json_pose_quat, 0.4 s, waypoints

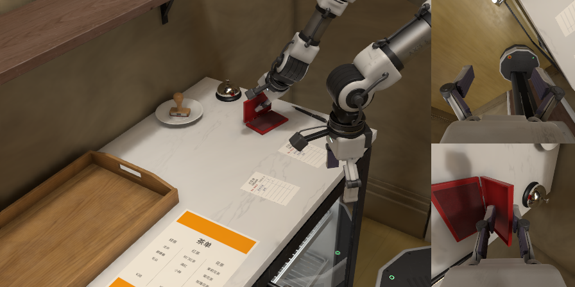R 623 -304 57, 34 -54 -77, 41 -65 64, 27. L 564 249 187, 0 0 -100, 0 -100 0, 96. Camera 883 1030 886, -8 -81 -58, -99 14 -6
{"right": {"position": [0.623, -0.304, 0.057], "rotation": [0.324, 0.904, 0.262, 0.095], "gripper": 0.027}, "left": {"position": [0.564, 0.249, 0.187], "rotation": [0.001, -1.000, 0.000, 0.001], "gripper": 0.096}}

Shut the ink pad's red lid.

{"right": {"position": [0.613, -0.287, 0.064], "rotation": [0.371, 0.887, 0.255, 0.104]}, "left": {"position": [0.564, 0.249, 0.186], "rotation": [0.000, -1.000, 0.000, 0.001]}}
